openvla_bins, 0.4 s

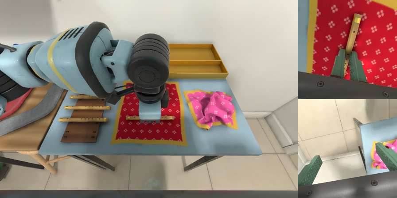R 364 40 213, 0 58 81, -100 0 0, 110. L 3 55 387, 1 58 82, 0 -82 58, 11. Base. Head 0 54. Camera 364, 0 -58 -81

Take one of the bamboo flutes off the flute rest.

128 128 128 128 128 128 255 128 128 128 128 128 128 49 128 128 128 128 128
